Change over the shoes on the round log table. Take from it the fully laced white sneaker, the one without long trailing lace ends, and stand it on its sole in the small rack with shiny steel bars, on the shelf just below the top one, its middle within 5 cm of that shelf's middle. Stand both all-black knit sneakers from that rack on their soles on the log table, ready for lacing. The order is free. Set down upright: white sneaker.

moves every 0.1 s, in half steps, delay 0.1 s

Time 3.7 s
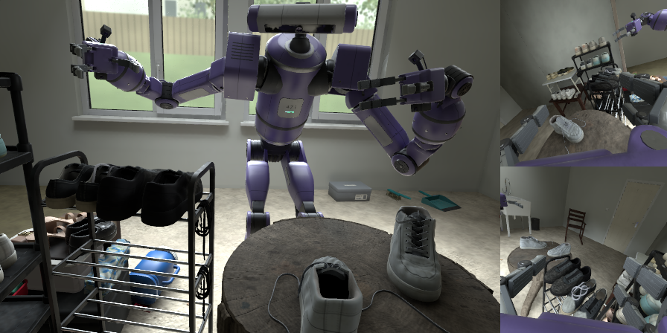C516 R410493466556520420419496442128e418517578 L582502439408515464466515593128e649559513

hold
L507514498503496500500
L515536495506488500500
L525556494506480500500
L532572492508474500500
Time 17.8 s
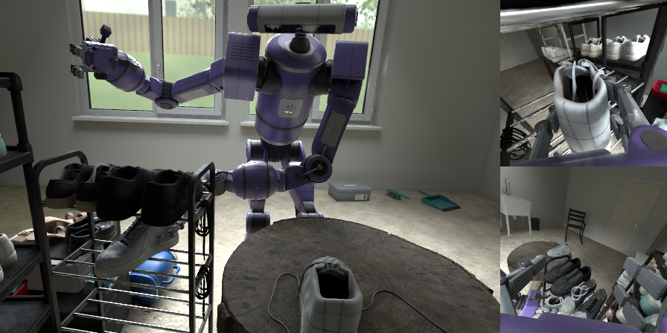C516 R410493466556520420419496442128e418517578 L444601441442534426420495560069e563568499

hold
hold
hold
L512500514
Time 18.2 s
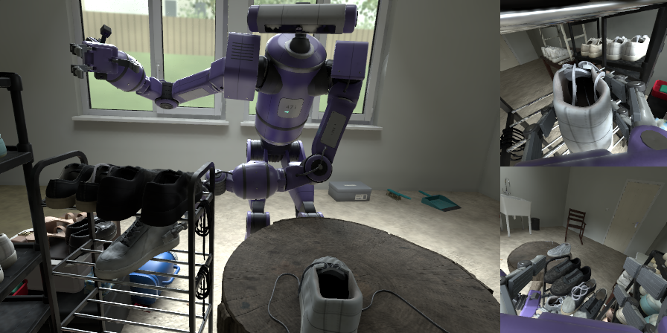C516 R410493466556520420419496442128e418517578 L444600441442534426420495560087e563568499

L528498535
L541496556
L549494570
L557494577
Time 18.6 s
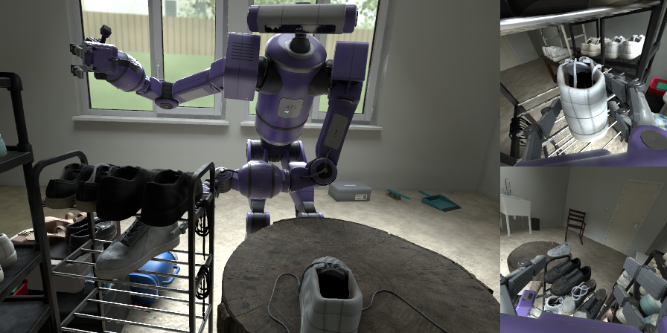C516 R410493466556520420419496442128e418517578 L451600450442534426420495560087e573574504

L561494581
L565494579
L571494574
L579494565500498500500
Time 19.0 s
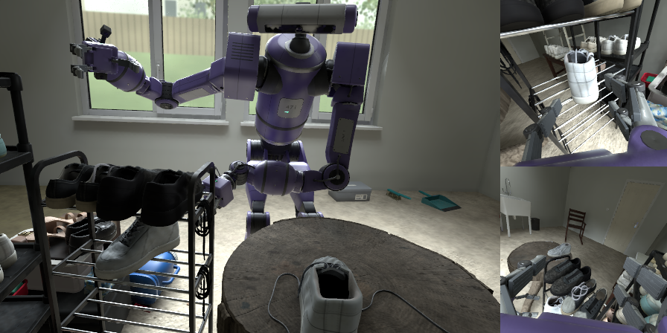C516 R410493466557520420419496442128e418517578 L465598468442534426421495561087e588579513

L585494556
L590494545e587500525
L595494534e592494519
L601494522499496501500e595488519
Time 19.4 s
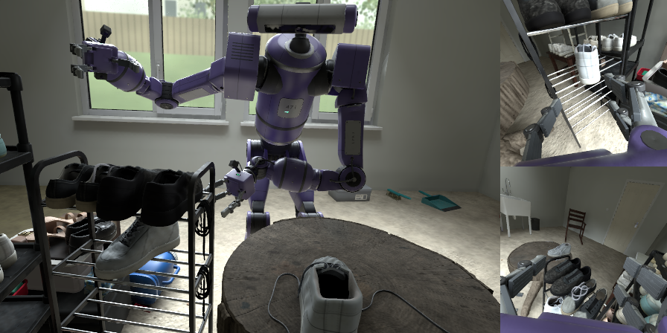C516 R410493466557520420419496442128e418517578 L485597479442535426420495560087e608580519

L602494515e597480518
L603494511e598472517
L603496511499496499500e598466517
L603496511
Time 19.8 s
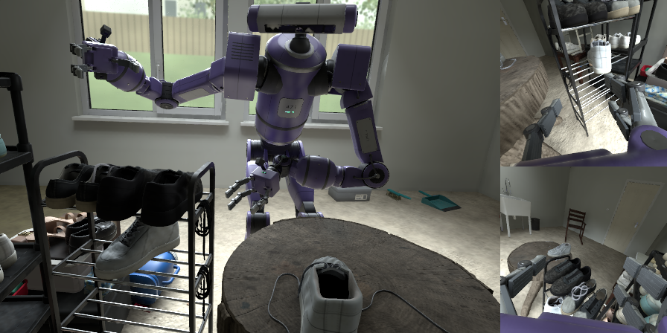C516 R410493466557520420419496442128e418517578 L508595482443534425419495559087e630574522

L602494509
L602494509500496500500
L602494509e589436520
L603496511e588428518
